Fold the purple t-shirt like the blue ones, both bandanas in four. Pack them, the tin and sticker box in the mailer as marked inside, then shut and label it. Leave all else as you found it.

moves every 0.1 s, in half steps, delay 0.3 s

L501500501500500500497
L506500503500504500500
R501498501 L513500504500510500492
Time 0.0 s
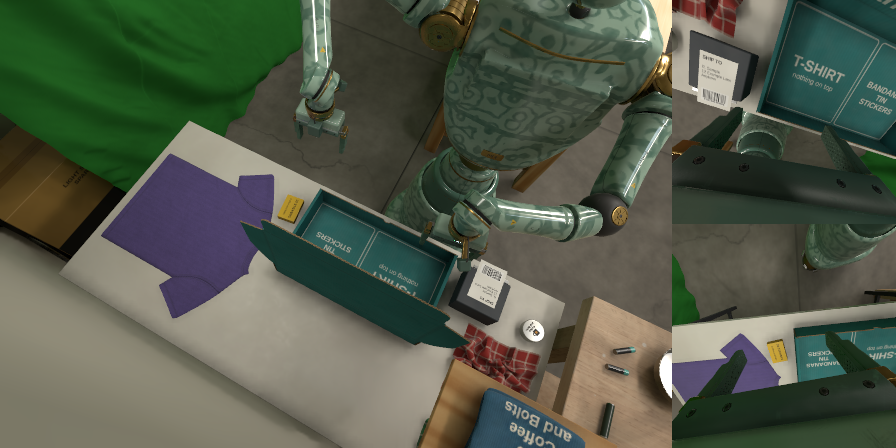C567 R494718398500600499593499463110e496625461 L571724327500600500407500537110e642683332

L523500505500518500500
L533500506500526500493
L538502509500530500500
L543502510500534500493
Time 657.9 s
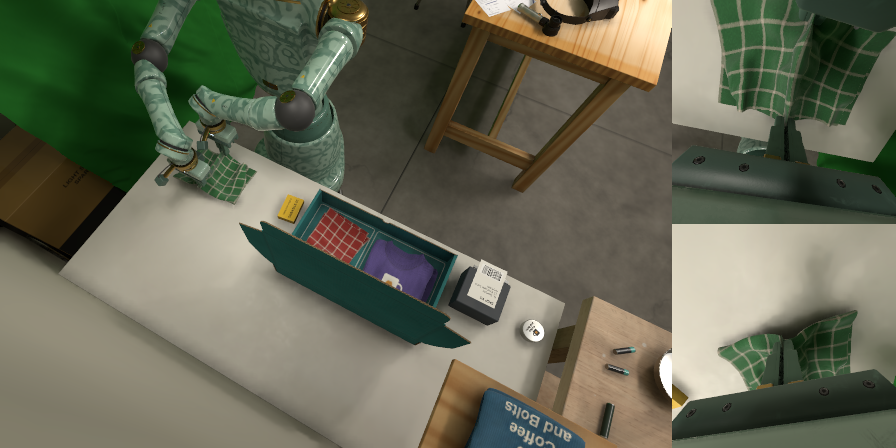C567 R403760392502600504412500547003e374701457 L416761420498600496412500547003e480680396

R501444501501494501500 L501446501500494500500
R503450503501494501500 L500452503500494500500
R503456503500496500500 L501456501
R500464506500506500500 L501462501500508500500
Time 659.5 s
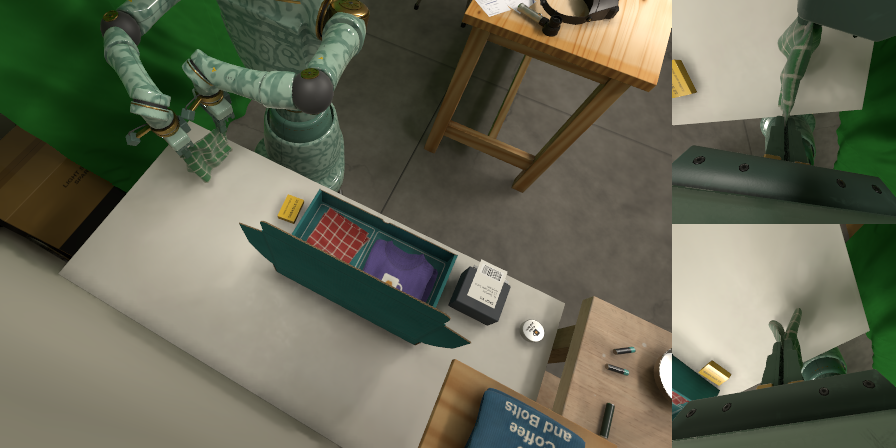C567 R400731399504600504433500574003e363683460 L421731420496600497433499574003e490664394

R496486518501524501500 L511486497500524500500
R498486517500524500500 L510488498500526500500
R499488518500524500500 L508488497500526500500
R499488518500524500500 L508488497500524500500
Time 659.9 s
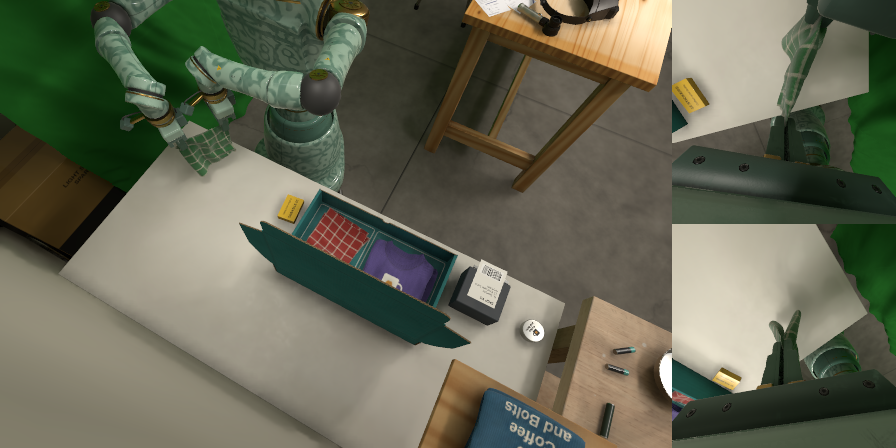C567 R398727403504600503450499587003e358678464 L425727418495600498450500586003e495664393

R500486517500524500500 L507488498500524500500
R502486518500526500500 L507488498500524500500
R502488521500526500500 L507488498500524500500e510512496
R502490521500524500500 L507488498500524500500
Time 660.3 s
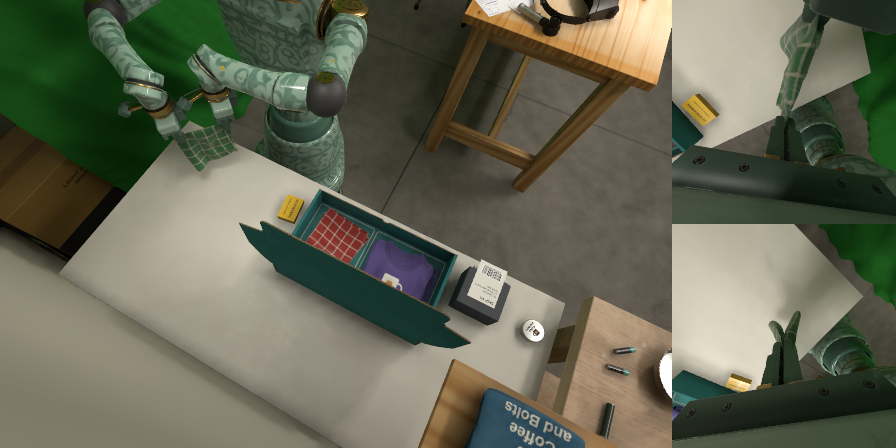C567 R398725406505600502465500594003e356676466 L426725418495600499465499594003e497664393

R503488520500524500500 L506490497500524500500
R503488523500524500500 L506490497499526499500
R503490523501524499500 L507488498500526500500
R505490524501524499500 L507490498499524501500
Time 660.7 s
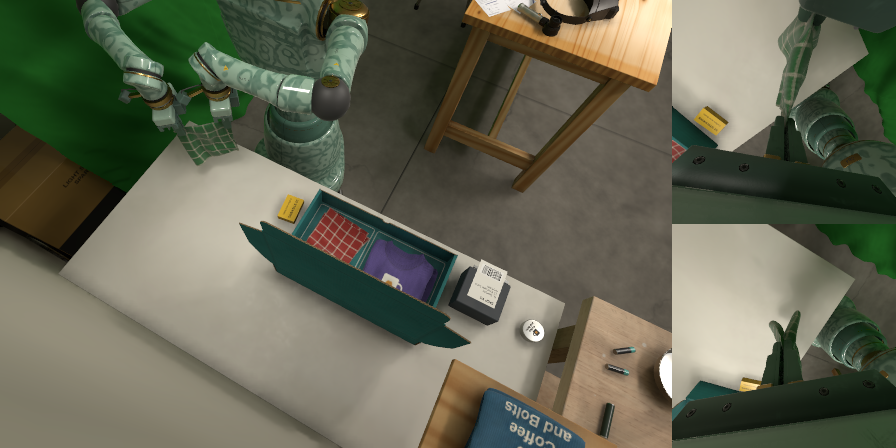C567 R398722411505600501484500599003e353672469 L428723417494600500483499599003e499666392

R506490522501524501500e493476513 L506492497499524501500
R505490524501524501500e493470516 L504492498500524500500
R506492525500524500500e493480513 L504492498500524500500
R509492525500524500500e493484513 L504492498500524500500
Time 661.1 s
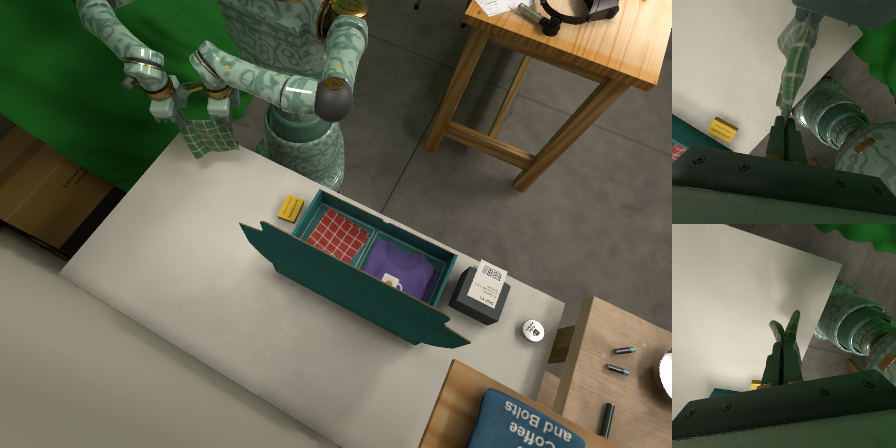C567 R399720415506600500502500600003e350668472 L429721416494600500502500600003e501667392

R509492525500526500500 L504494498499524499500
R509494525500526500500 L504494498500524500500
R508496527500524500500 L504496498500526500500
R509496525500522500500 L503496497500524500500
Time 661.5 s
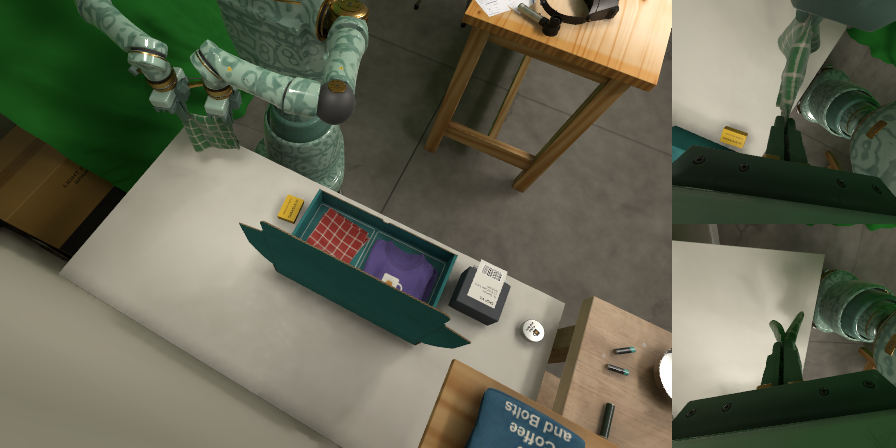C567 R401718421505600499524500597003e348662476 L430719416494600502523500597003e502669391

R510496524500522500500 L501496499500522500500
R509496520501518501500 L501498499500516500500
R506498514503510500500 L501498499500512500500
R502500507501504499500
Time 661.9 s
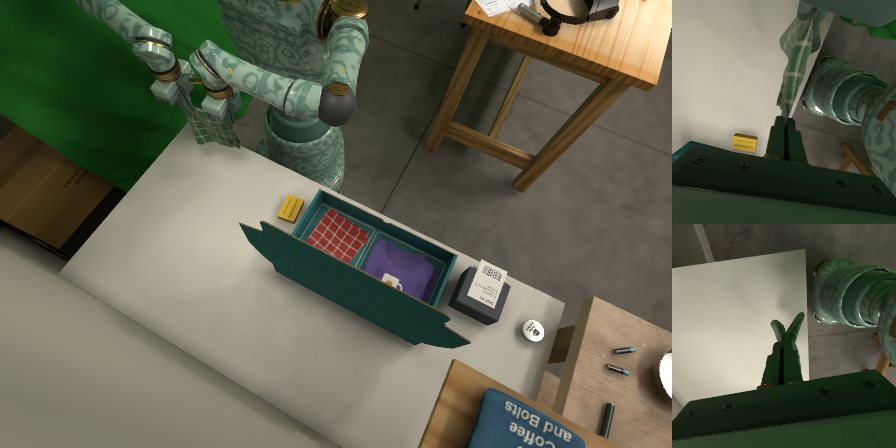C567 R403718427505600498541500591003e347659479 L430718415495600503541499591003e502670391

R500500503500502500500
hold
L501500501
hold
